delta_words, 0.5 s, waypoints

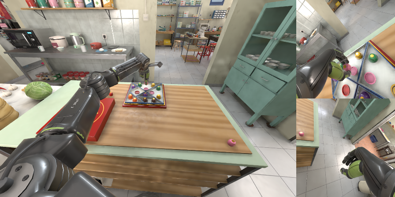R 519 246 -50, 0 100 0, 67 1 74, 15, tips 15 32 125, 21 62 125, 4 62 125, -12 62 122, -27 64 109. L -14 383 682, -1 100 0, -4 0 -100, 23, tips 15 -28 125, 24 -66 125, 6 -67 126, -10 -41 59, -22 -40 54. Base. Head 27 39. Camera 475, 0 62 78, 100 0 0

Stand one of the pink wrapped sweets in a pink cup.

R right 0 close 1i500501500m500499500 L right 0 close 15t500493499i500502500m500504499r500500503l500501502 B500500500 E500500
